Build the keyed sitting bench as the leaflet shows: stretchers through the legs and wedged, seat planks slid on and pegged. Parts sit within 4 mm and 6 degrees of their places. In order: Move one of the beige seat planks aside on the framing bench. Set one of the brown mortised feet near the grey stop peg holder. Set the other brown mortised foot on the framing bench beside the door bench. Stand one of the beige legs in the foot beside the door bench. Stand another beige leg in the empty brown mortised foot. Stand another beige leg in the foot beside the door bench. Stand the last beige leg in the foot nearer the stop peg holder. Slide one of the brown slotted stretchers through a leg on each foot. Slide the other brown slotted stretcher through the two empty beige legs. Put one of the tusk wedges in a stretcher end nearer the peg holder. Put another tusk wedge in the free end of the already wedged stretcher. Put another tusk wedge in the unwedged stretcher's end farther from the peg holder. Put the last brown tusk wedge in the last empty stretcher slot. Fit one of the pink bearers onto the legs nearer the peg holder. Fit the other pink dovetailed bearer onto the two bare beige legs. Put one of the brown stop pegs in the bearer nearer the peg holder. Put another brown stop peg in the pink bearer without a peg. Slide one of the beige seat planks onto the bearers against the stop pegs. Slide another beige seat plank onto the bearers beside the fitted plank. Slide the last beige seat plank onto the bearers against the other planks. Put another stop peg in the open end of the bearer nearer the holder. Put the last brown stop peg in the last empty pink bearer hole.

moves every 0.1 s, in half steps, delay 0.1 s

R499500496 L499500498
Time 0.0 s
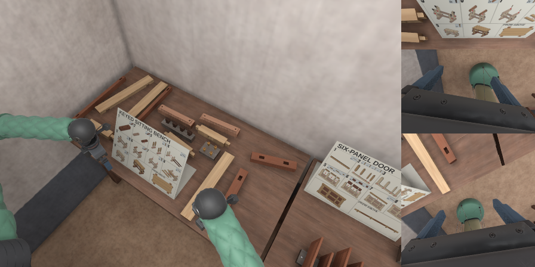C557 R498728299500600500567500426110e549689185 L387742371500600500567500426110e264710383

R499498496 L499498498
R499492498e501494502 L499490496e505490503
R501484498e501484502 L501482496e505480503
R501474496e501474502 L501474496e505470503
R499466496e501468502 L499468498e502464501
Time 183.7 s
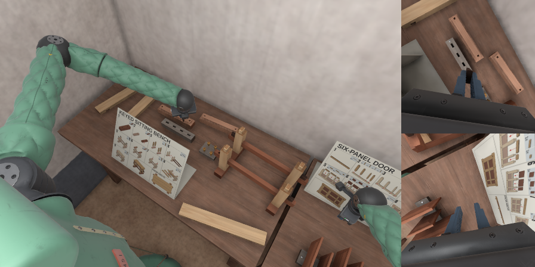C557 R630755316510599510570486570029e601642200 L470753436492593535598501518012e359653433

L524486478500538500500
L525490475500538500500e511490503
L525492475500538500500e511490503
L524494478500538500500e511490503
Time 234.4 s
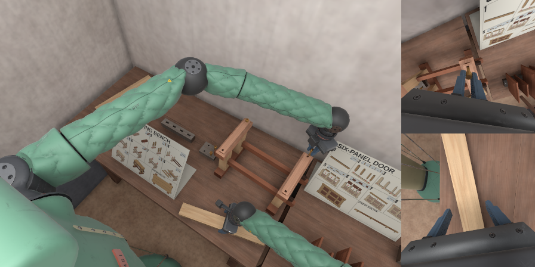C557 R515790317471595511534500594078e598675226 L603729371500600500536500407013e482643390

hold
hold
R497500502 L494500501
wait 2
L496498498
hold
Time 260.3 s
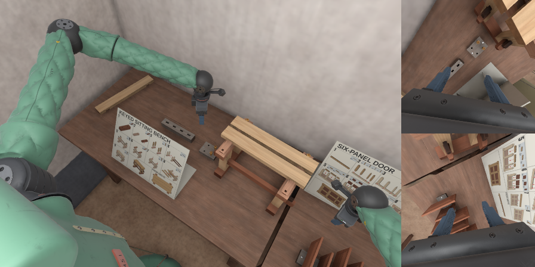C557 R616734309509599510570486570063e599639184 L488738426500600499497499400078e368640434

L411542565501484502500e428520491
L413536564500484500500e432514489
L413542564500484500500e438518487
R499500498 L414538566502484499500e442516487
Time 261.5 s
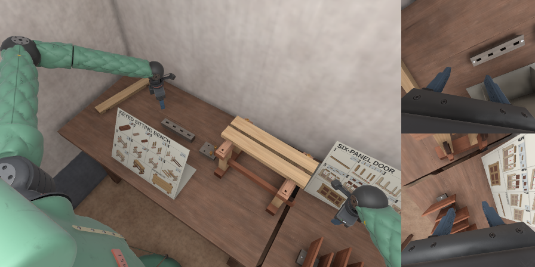C557 R616735309510599510570486570063e599640184 L434763469500600499533499406078e330650425

L413538564501484502500
L413540561500484500500
L416538562502484499500
L411538565503482501500e497512499
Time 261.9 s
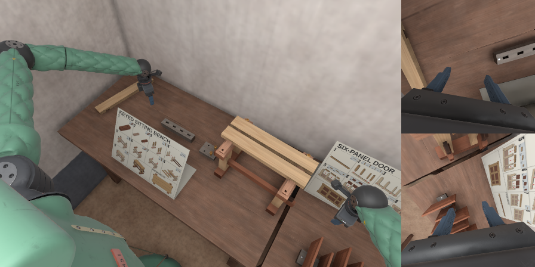C557 R616735309510599510570486570063e599640185 L416771483500600500544499410078e325652422

L414536563500482500500e503508501
L415536565500484500500e506516501
L413538561501484502500e508518502
L413540564503484501500e516520507
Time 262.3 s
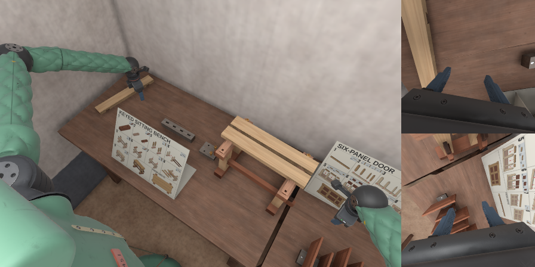C557 R616734309510599510570486570063e599640185 L398780497500600499555499416078e325655422

L416538562502484499500
L420534557500484500500
L430528551501486502500
L446524541503490501500
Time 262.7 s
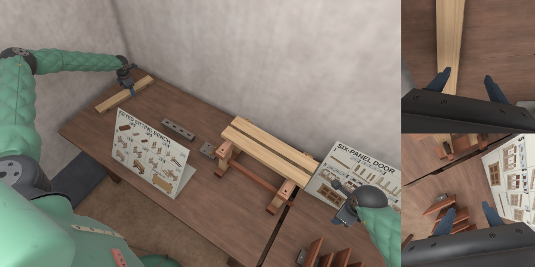C557 R616734309510599510570486570063e599640185 L381787510500600499564499423078e328660423

L463516528503494501500
L476508515500496500500
L487504506500496500500
L494502501
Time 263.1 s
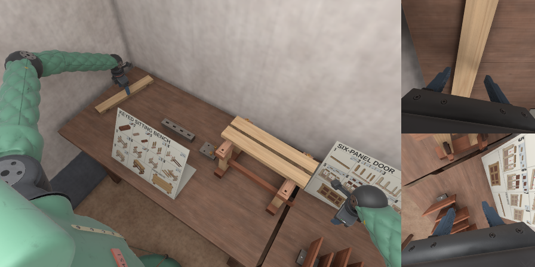C557 R616734309510599510570486570063e599640185 L373791516500600500568500426078e329663423

hold
hold
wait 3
L502496496
L504496495
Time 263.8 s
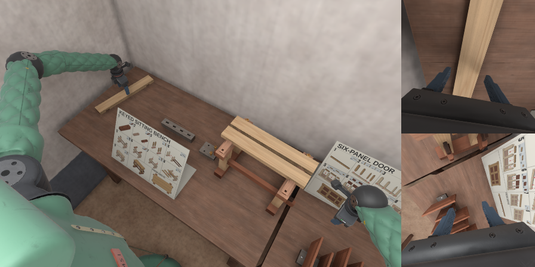C557 R616735309510599510570486570063e599640185 L373791516500600500568500427078e329663423

hold
hold
hold
L499510498e519504507
L499524498
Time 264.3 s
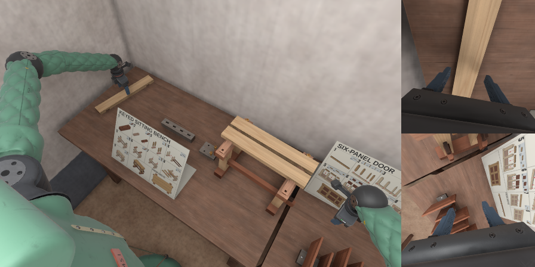C557 R616734309510599510570486570063e599639185 L373791516500600500568500427078e330663423

L501532497
L499534498
L499530498
L501524497
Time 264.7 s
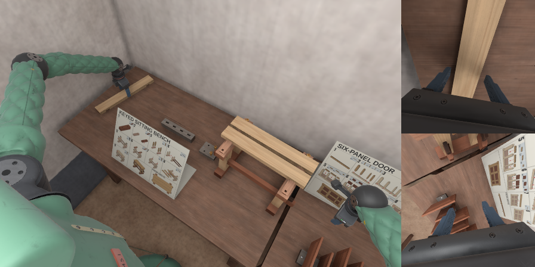C557 R616735309510599510570486570063e599639185 L373798516500600500568500427078e334667424

L498516497
L499508498
hold
L501500497
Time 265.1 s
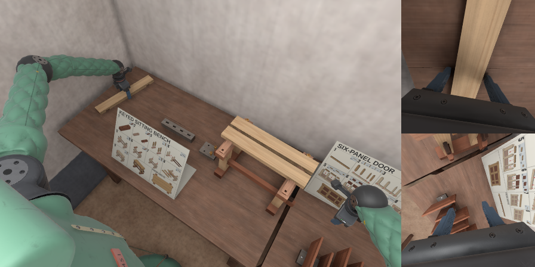C557 R616734309510599510570486570063e599639185 L373801516500600500568500427078e335668424

L501500497500500500460
L499500498500500500460
L499498498501500502460
L498498497501500502490
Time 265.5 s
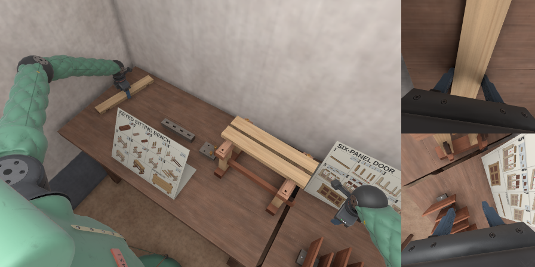C557 R616735309510599510570486570063e599639185 L373801517500600500568500427057e336669425

L500498496500500500490
L501498497500500500490
hold
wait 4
L499478498
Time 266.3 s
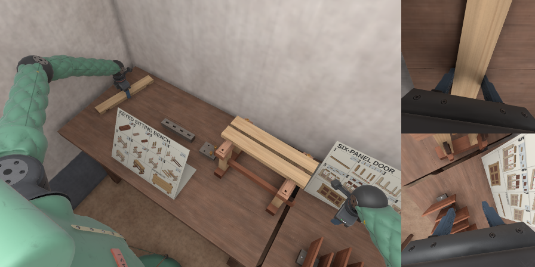C557 R616735309510599510570486570063e599639185 L374801516500600500568500427058e335669424

L500454496
L509430487502502499500e469458496
L520418476500506500500e465450493
L535412462500510500500
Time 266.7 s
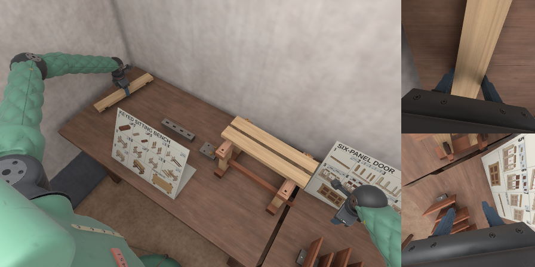C557 R616734309510599510570486570063e599640184 L375791515500600501567501426058e328660423

L548414449500512500500
L554418440499512498500
L560416437499514498500
L558416438500514500500
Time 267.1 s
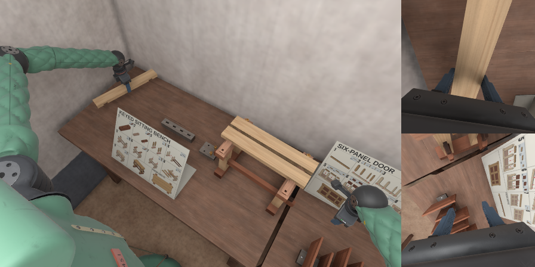C557 R616734309510599510570486570063e599640184 L384774505500600501561501421058e317653418

L558416438500514500500
L558418438497514499500e479478489
L558416438497516499500e486480492
L559416440500516500500e489484493
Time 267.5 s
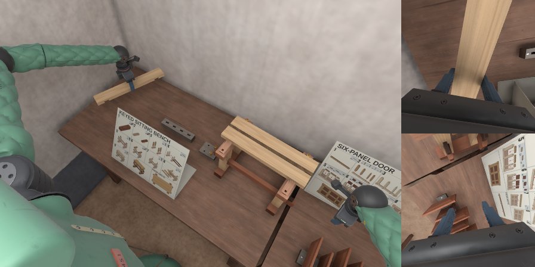C557 R616735309510599510570486570063e599640185 L397757492500600500552500415058e311648415

L558418438500514500500e490486495
L558418438500514500500
L558418438499514498500
L559422435497514499500
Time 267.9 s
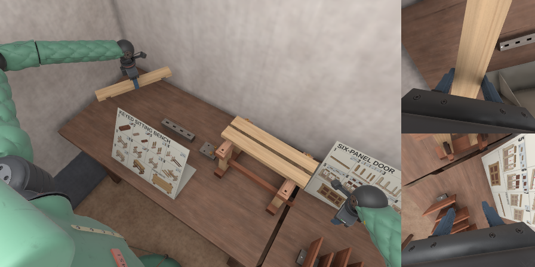C557 R616735309510599510570486570063e599640185 L408739479500600501542501409058e307646413

L562426433498516501500
L567438430500516500500
L573446424500516500500e529486517
L577458419500518500500e538484523
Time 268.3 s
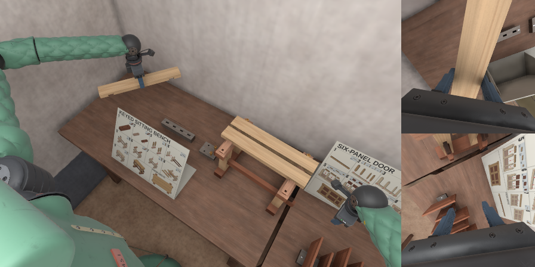C557 R616735309510599510570486570063e599640185 L422725465500600500532500405058e310644414

L577472419500518500500e545484526
L577486416499516498500e547486527
L578492413499516498500
L578496413500518500500
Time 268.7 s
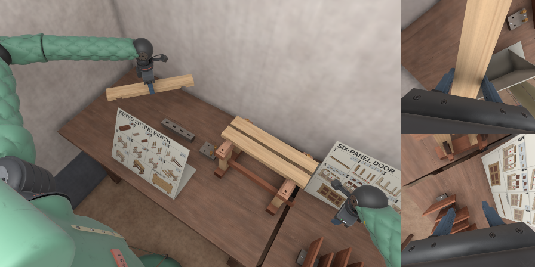C557 R616735309510599510570486570063e599640184 L438720448500600501520501402058e319641419

L579498415498518501500
L581500414497518499500e576486535
L579500415499516498500e577486532
L580498412500518500500e584486532
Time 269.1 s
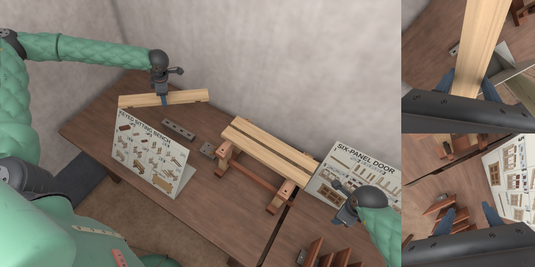C557 R616734309509599510570486570063e599639185 L455720430500600500507500400058e334638426

L578500413500518500500e595492531
L579496415500518500500e598488528
L579498415499516498500e603490525
L577500416499516498500e601494522
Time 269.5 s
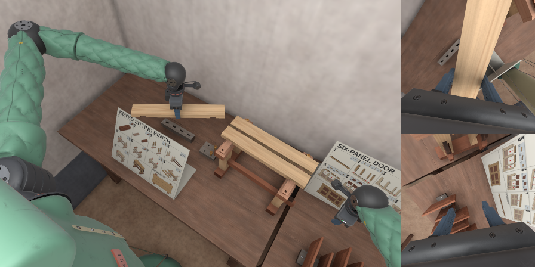C557 R616735309509599510570486570063e599639185 L472720412500600500495500400058e353636431

L577498416500518500500e610494518
L577498416500518500500e614494513
L579498415500518500500e617494510
L578498413499518498500e618496504
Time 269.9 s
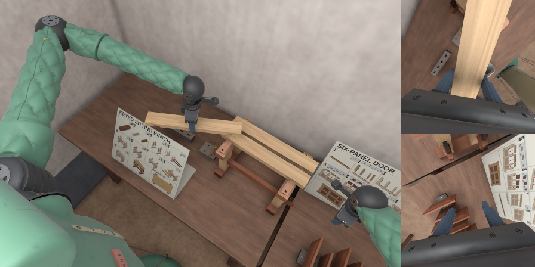C557 R616735309509599510570486570063e599640184 L488720395500600500482500402058e376635434

L576498415499516498500e613498500
L576498417499516498500e614498494
L576500417500518500500e620502489
L577498416500518500500e621500483
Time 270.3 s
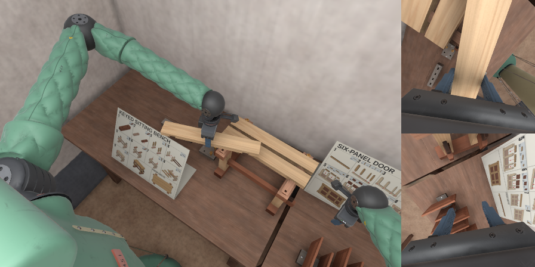C557 R616735309509599510570486570063e599639184 L505720377500600500470500405058e400634433

L576500417500516500500e618506478
L576500417499516498500e615506473
L576500417499518498500e612504468
L572518419499522498500e608518465
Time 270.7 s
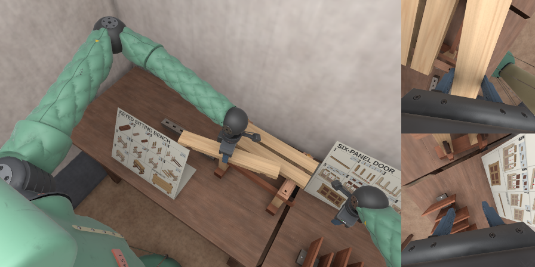C557 R616735309509599510570486570063e599639184 L522720359499600500458499409058e425634427

L566538428501524497500e600530464
L550558448501522497500e578536470
L526576470500520500500e550548478
Re501504506 L507566489500516500500e526542489
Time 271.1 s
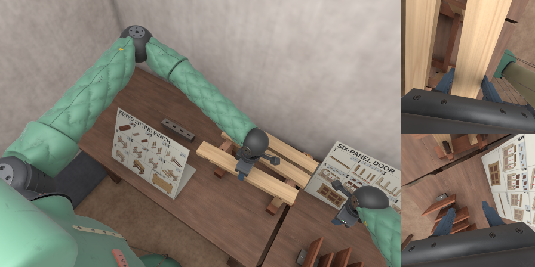C557 R616735309509599510570486570063e599640184 L535730345500600500444500417058e441641421

L500550496500512500500e514536496
L498526501e506514499
L494522499500504500500
L497506499
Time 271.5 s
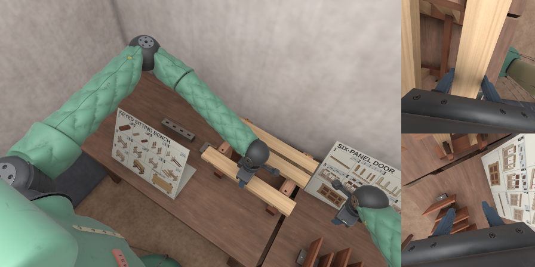C557 R616735309509599510570486570063e599640184 L535740344500600500438500422058e443645420

hold
L496500500
hold
hold
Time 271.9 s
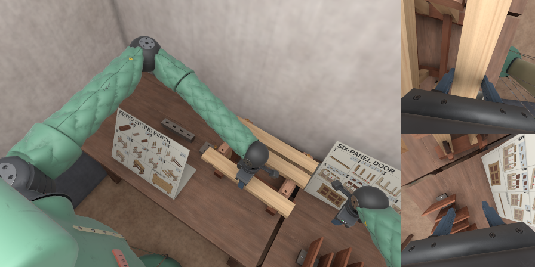C557 R616735309509599510570486570063e599639184 L535740344500600500437500422058e443646420

hold
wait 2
L495498503
hold
L494500501
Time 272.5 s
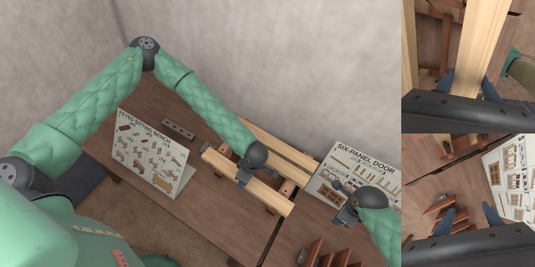C557 R616735309509599510570486570063e599639184 L535740345500600500437500422058e442646420

hold
hold
L501500506
L507502512
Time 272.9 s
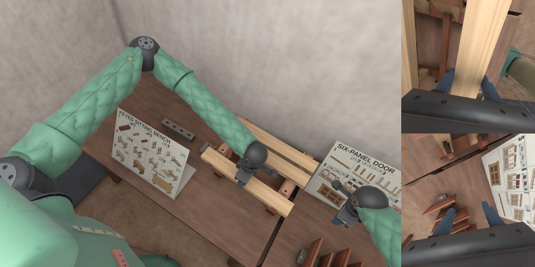C557 R616735309509599510570486570063e599639184 L535740345500600500437500422058e442646420

L510504515
L510502515
L510500515
L507500515
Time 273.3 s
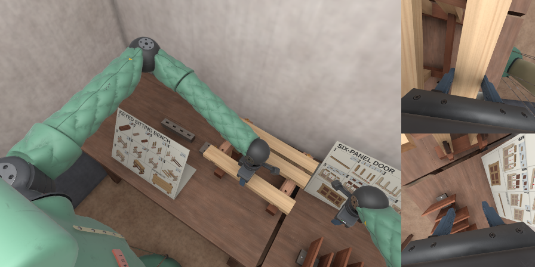C557 R616735309509599510570486570063e599639184 L538741348499600500437500422058e442647420

L505500511
L504500510
L501500506
L499500503
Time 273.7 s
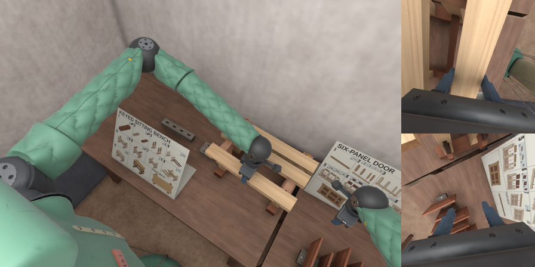C557 R616735309509599510570486570063e599639184 L539741350500600500437500422058e442647420

hold
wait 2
L503500508
L511498517
L517498527e506498499
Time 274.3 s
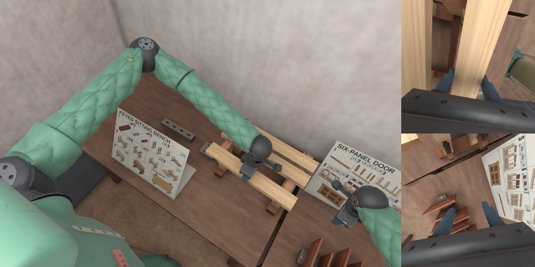C557 R616735309509599510570486570063e599640184 L541741352500600500437500422058e442647420

L522498531
L520498528
L515498524
L508500516
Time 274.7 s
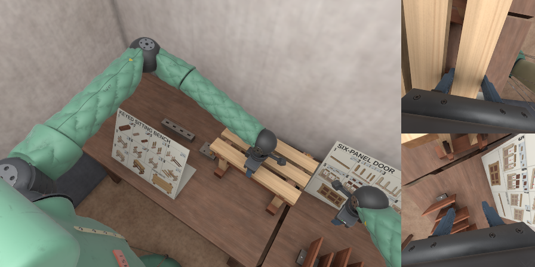C557 R616735309509599510570486570063e599640184 L545741358499600500437499422058e443647420

L504498510
L500498504
hold
hold
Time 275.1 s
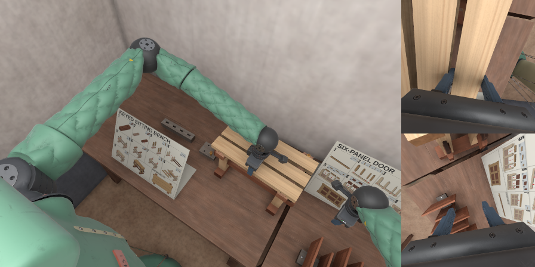C557 R616735309509599510570486570063e599640184 L546741359500600500437500422058e443647420

hold
hold
L498500501500500500510
L498500501500500500505
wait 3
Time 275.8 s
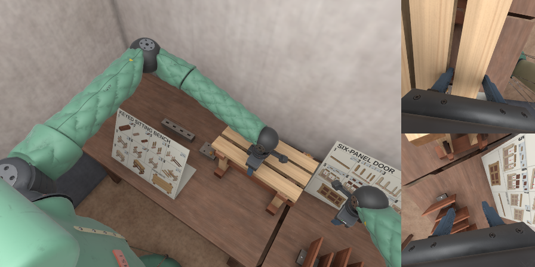C557 R616735309509599510570486570063e599640184 L546741359500600500437500422063e443647420

hold
L496490498
L494474499
L494458499
L492450495
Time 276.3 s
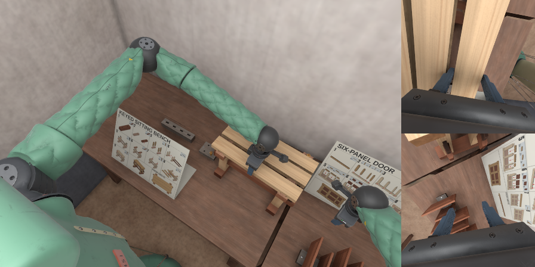C557 R616735309509599510570486570063e599640184 L546737359500600500437500422063e442645420

L482456478
L462474455e496482500
Re503502508 L448492440e497488502
L443498435e500498500
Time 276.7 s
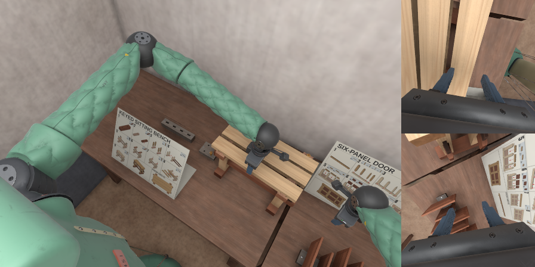C557 R616735309509599510570486570063e599642184 L541730353500600500437500422063e441641421

L452506443e501502502
L463536460e506522499
L484544482
L497550499
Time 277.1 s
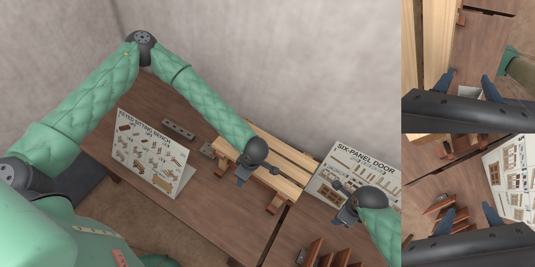C557 R616735309509599510570486570063e599640184 L532734342500600500437500422063e442643421

L508536514
L514522522
L518506529
L520500528
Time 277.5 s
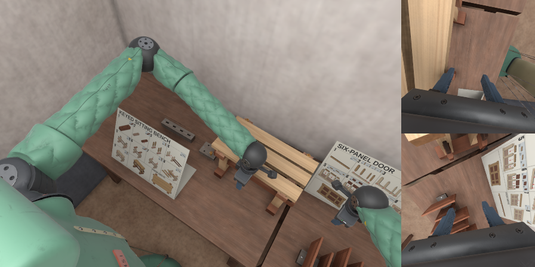C557 R616735309509599510570486570063e599640184 L535740345499600500437499422062e442647420

L515500524
L511500517
L505500511
hold
